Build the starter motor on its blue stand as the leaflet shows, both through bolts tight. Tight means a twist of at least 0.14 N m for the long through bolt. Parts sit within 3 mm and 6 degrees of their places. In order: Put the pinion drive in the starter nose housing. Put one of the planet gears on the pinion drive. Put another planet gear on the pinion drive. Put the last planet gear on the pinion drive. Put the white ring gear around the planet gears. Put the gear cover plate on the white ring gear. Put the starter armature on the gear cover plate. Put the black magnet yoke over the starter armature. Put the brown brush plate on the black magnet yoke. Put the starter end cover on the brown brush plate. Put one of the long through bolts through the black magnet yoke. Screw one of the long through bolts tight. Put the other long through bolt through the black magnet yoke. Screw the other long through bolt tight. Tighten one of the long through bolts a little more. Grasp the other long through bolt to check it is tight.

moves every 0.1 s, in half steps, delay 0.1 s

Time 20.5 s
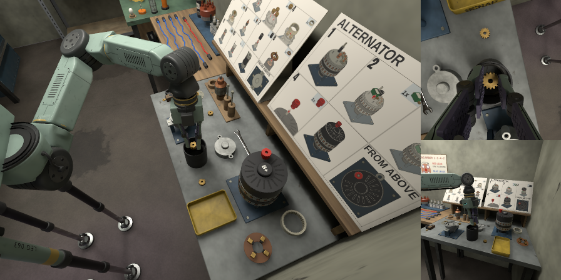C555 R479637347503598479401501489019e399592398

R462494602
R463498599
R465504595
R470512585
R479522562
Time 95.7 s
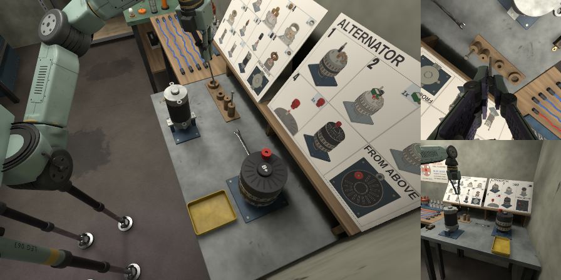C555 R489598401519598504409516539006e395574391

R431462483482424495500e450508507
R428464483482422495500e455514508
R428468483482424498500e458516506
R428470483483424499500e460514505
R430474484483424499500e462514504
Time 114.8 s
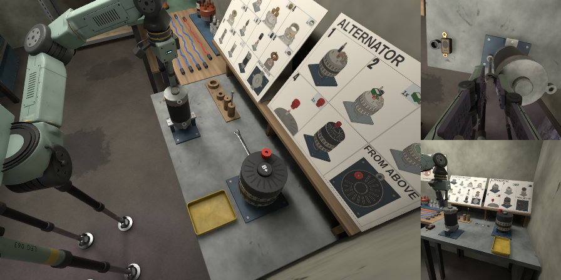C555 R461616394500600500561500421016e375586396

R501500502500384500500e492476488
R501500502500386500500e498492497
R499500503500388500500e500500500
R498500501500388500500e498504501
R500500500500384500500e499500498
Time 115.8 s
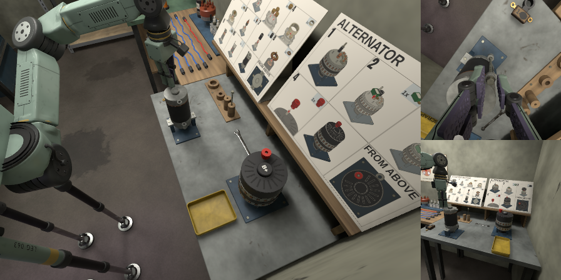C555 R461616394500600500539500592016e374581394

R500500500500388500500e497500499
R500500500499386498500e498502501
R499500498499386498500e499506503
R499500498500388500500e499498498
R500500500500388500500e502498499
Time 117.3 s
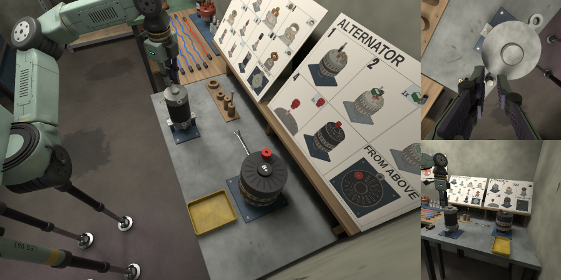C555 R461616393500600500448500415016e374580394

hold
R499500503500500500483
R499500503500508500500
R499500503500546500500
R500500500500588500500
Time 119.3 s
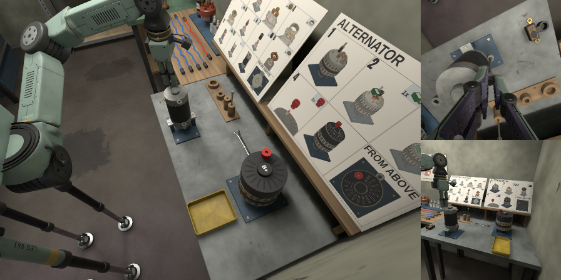C555 R461616394500600500510500599006e375585396

R500500500500542500500e501504502
R500500500500568500500e498494497
R502500499500596500500e499496498
R500500500500612500500e497498499
R500500500499612498500e496496498
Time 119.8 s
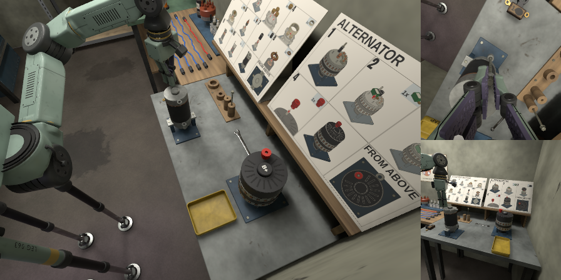C555 R461617394500600500567500574006e376586396

R500500500500612500500e497500499
R500500500502614499500e500500500
R500500500502616499500e501504502
R500500500500612500500e500500500
R500500500500612500500e501502502
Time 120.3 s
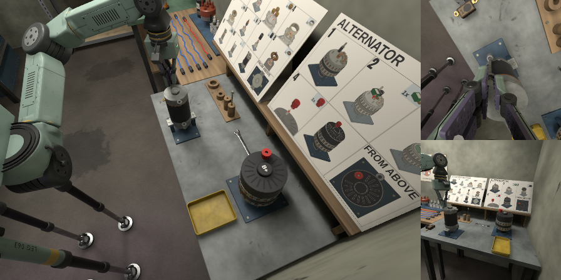C555 R461617394500600500598500480006e375586396

R498500501500608500500e496494498
R498500501500584500500e495492496
R498500501500556500500
R498500501500540500500
R498500501502538499500
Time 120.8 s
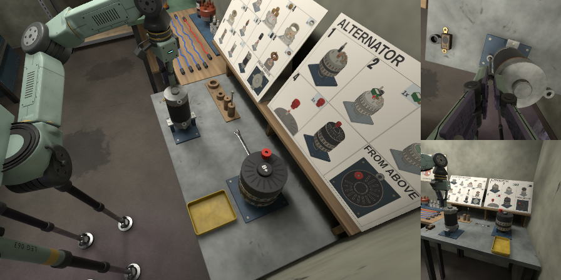C555 R461617394500600499558499418006e375585396

R498500501502536499500
R499500503500526500510
R501500502500476500500
R501500502500420500500
R500500500500392500500e485456481
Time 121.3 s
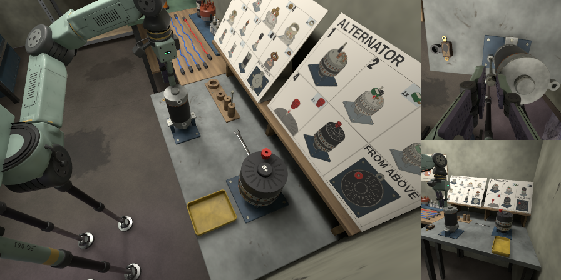C555 R461617394500600500554500416016e376588397

R500500500500388500500
R500500500500388500500e494482492
R500500500500386500500e500502500
R500500500500388500500e500502500
R500498500500388500500e501504502
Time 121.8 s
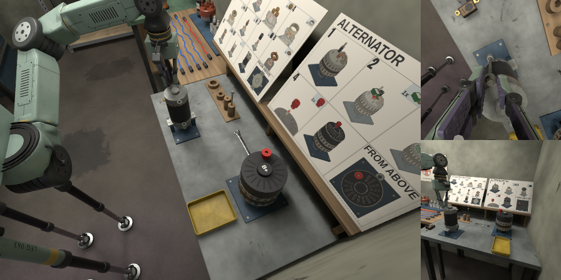C555 R461617394500600500600500503016e374581394

R498498501500386500500e499498498
R499500503498388501500e501504502
R498500501500386500500e498502501
R500502500500388500500e498500501
R500500500500388500500e497498499
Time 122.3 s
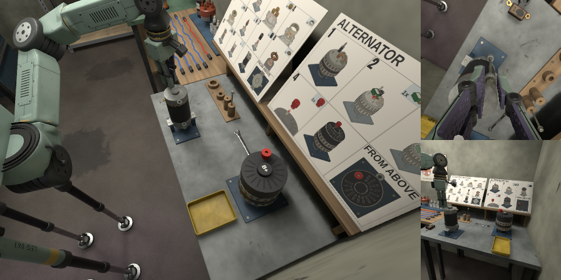C555 R461617394500600500548500588016e374581394

R500500500500384500500e499498498
R500500500500386500500e496498498
R499500498500386500500e497500499
R499500498500386500500e499506503
R500500500500388500500e501504502
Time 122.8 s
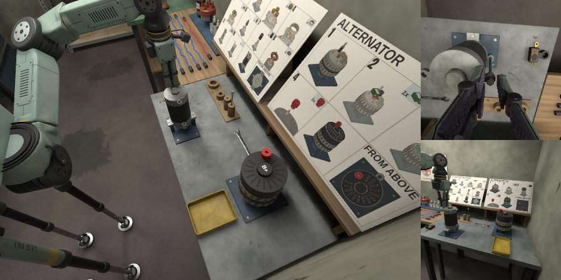C555 R460617394500600500448500585016e374581394

R500500500500388500500e501502502
R500500500500386500500e499496498
R499500498500386500500e499498498
R500500500498386501500e499498498
R500500500500386500500e500500500
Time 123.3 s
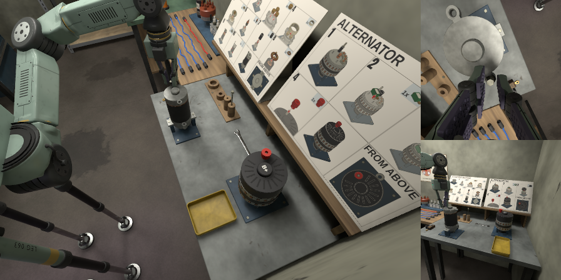C555 R460617394500600500400500498016e373581394

R500500500500388500500e500498500
R501500497500386500500e499498498
R500500500500394500500e499498498
R500500500500432500500
R500500500500474500500
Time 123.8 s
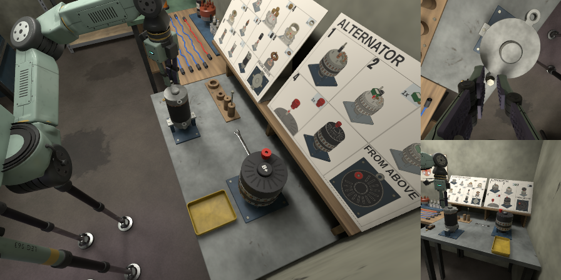C555 R460617394500600500446500416016e373580393

hold
hold
R500500500500504500500
R502498499499508498500
R502498499497514499500
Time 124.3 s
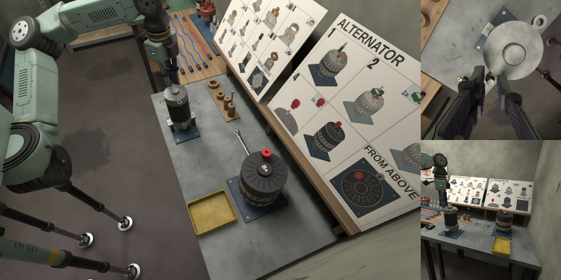C555 R460617394500600500448500414016e373580393

R500498500498516501483
R500500500500516500500
R500500500500520500500
R500500500500552500500
R501500502500588500500
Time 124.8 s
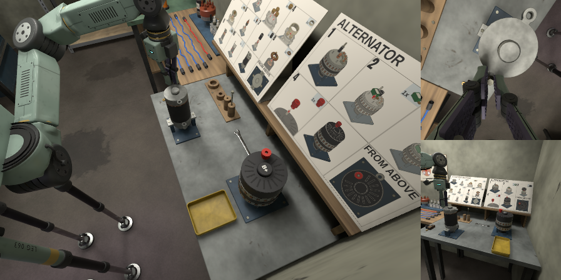C555 R460616394500600499434499425007e374581394

R501500502502606499500e507520510
R501500502501612497500e502508503
R503500501501610497500e499498498
R503500501500610500500e501504502
R503500501500610500500e500498500
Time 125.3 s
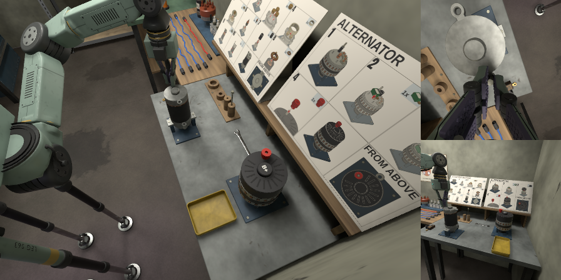C555 R460616394500600499401500513006e375585396

R503500501499610498500e501502502
R503500501499610498500e497500499
R503500501501610497500e501506502
R502500499501610497500e500502500
R502500499499610498500e498492497
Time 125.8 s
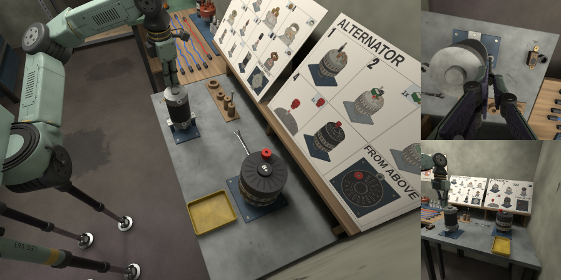C555 R460616394500600500458500591006e375586396

R503500498500610500500e500498500
R502500499500610500500e500500500
R502500499499612498500e501504502
R502500499499608498500e500500500
R502500499499610498500e501504502
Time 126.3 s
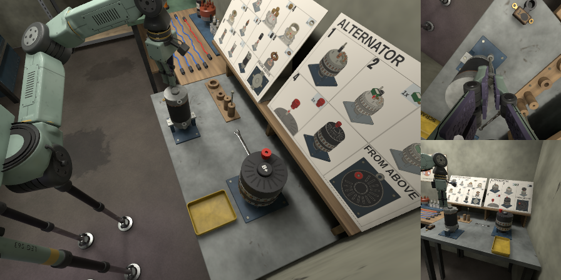C555 R461616394500600500555500583006e375585396

R502500499500610500500e500500500
R501500497500612500500e501504502
R501502497500610500500e500500500
R501502497499612498500e500500500
R499502498499608498500e496494498
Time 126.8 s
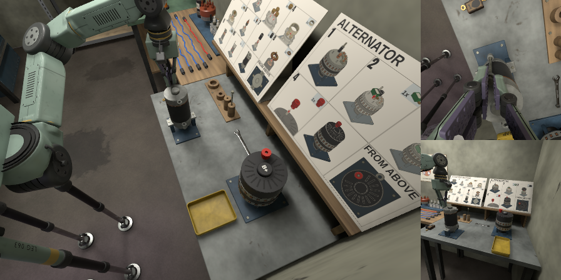C555 R461617394500600500600500497006e376586396

R500502500500610500500e498504501
R500502500500610500500e499498498
R500502500500610500500e501506502
R500502500502594499510
R500502500500518500500
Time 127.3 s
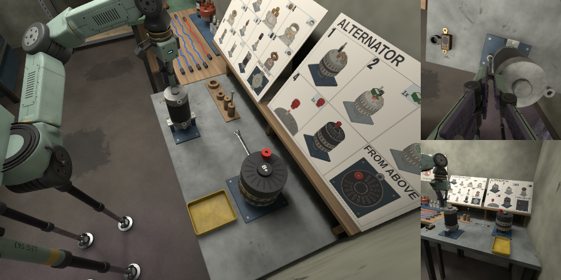C555 R461617394500600499552500415006e376586396

R502500499500438500500
R500498500500394500500
R498498501500384500500
R501500502500388500500e492480491
R501500502500386500500e500500500
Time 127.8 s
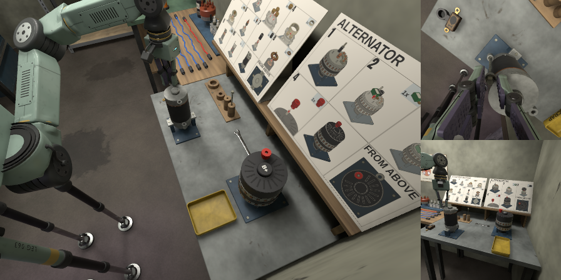C555 R461617394500600500593500464016e374581394

R500500500500388500500e498502501
R498500501500388500500e498502501
R500500500500386500500e498494497
R500500500500388500500e500502500
R498500501500386500500e500500500
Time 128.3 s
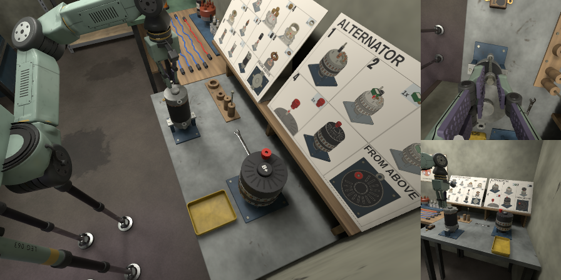C555 R461617394500600500579500561016e374581394

R498500501498386501500e499504503
R498500501498388501500e500500500
R500500500500388500500e499498498
R500500500500386500500e500500500
R500500500500388500500e500498500
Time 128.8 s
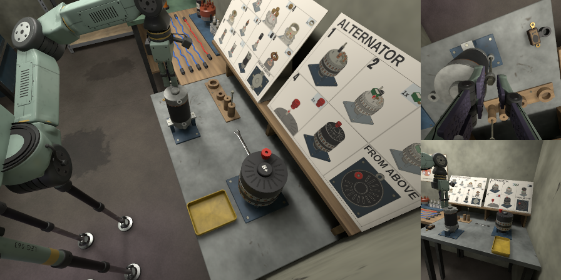C555 R461617394500600499487501599016e374581394

R500500500500386500500e500500500
R499500498501384502500e500500500
R499500498498386501500e501504502
R500500500498388501500e501502502
R500500500500386500500e500500500
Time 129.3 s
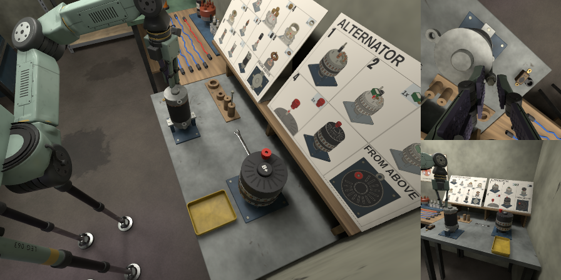C555 R460617394500600499408501538016e374581394

R500500500501388502500e500502500
R499500498500386500500e499498498
R502500499500388500500e500500500
R502500499498388501500e503498501
R502500499498394501500e501494497
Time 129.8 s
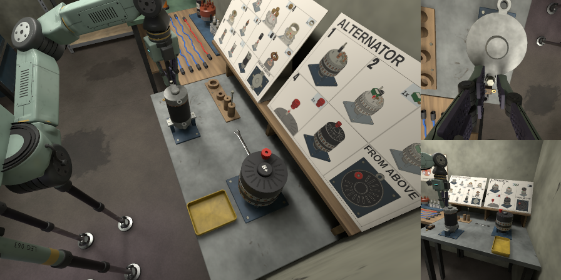C555 R461617394500600500420500440016e373581394

R500500500500434500500
R500500500500474500500
R500500500500496500500
hold
R500500500500502500483
R498500501500504500500
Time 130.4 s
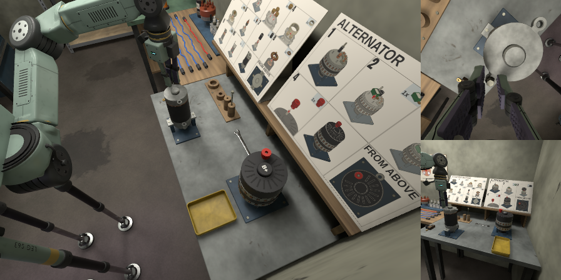C555 R461617394500600499450500413016e373580393

R498500501501514502500
R498500501503550501500
R500500500502584499500
R500500500500600500500
R501500502498604501500e507516507
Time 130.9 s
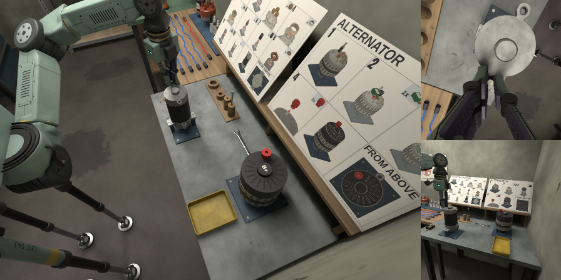C555 R460617394500600501423500436007e374583395

R501500502500606500500e502506503
R501500502500606500500e497498499
R501500502500606500500e500500500
R501500502500606500500e499498498
R501500502499604498500e500502500
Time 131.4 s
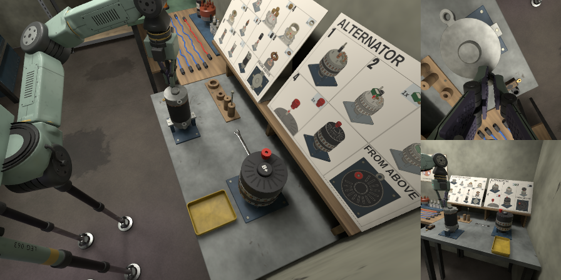C555 R460617394499600500404499527006e375585396

R503500501499604498500e499496498
R502500499500606500500
R502500499500606500500e501502502
R502500499500606500500e501504502
R502500499500606500500e499496498
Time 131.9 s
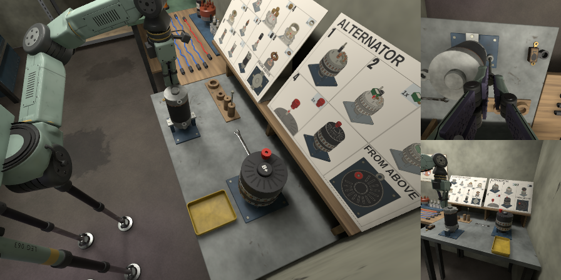C555 R460617394500600500466500594006e375586396

R502500499500606500500e501504502
R502500499500606500500e499494498
R502500499498608501500e503502501
R502500499498606501500e501494497
R499500498500606500500e503502501
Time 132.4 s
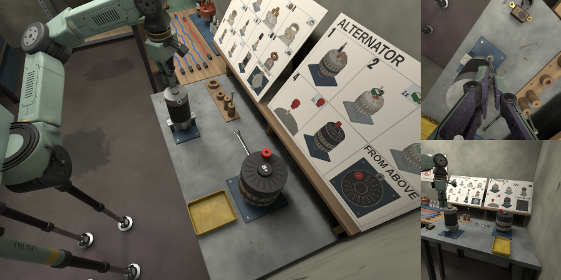C555 R461617394500600500559500581006e375586396

R499500498500606500500e496494498
R499500498500604500500e501502502
R499500498500604500500e499496498
R499500498500606500500e503502501
R499500498500600500500e498492497
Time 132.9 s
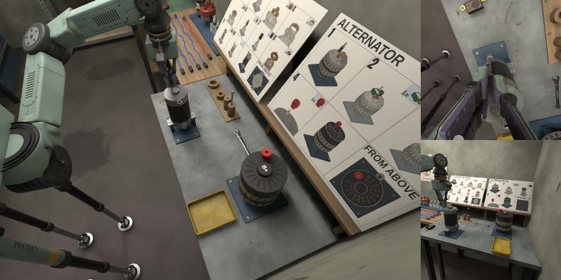C555 R461617394500600500600500498006e375586396

R500500500500562500500
R500500500500524500500e499490496
hold
hold
R500500500501500502512
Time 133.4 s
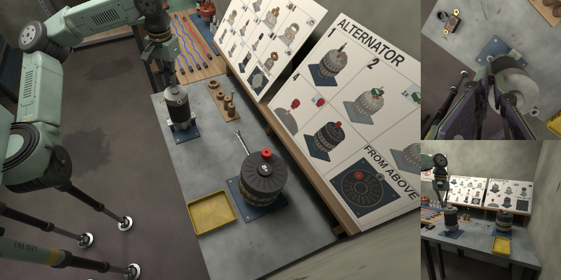C555 R461617394500600500588500452006e375584395

hold
hold
hold
R500496500500498500500
R507478500500488500500
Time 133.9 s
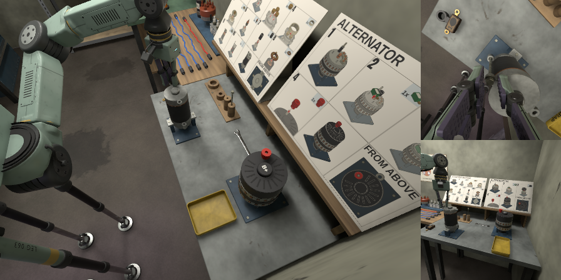C555 R461617394500600500588500452018e375584395

R518462502500474500500
R534468501500454500500
R550484503500434500500
R557498503500424500500
R560504504499420498500
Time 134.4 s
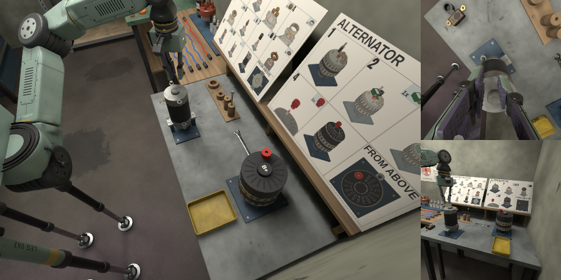C555 R467611394499600500598501482018e382577393

R557508503501422497500e549500498
R555510504502424499500e552504499
R555514504502424499500e549498494
R557514503502422499500e554510498
R557516503502424499500e554514498
